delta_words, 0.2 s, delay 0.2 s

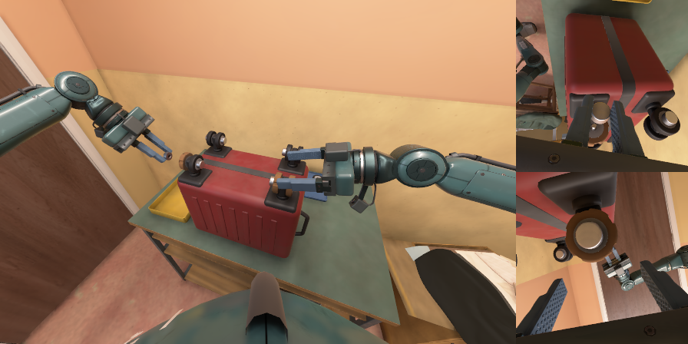R 66 236 288, -90 30 32, -33 2 -94, 88. L -267 278 402, 57 82 6, 32 -29 90, 21. Base. Head 2 41. Camera 590, 0 65 76, 100 0 0

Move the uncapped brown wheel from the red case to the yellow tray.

R left 70 up 34 away 26 tipnear 1 cw 1 tipright 10 L left 22 up 5 away 7 close 21 B500500500
